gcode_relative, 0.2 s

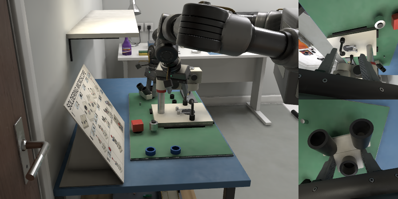R 691 -251 815, 13 11 -99, 65 -76 0, 56. L 487 124 975, -9 -50 -86, 98 -18 0, 52. Camera 304 1162 1360, 25 -89 -37, -96 -27 -1

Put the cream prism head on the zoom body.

T1 G91 G1 X-6.2 Y5.9 Z22.5 A-0.7 B0.5 C2.5 S44.1
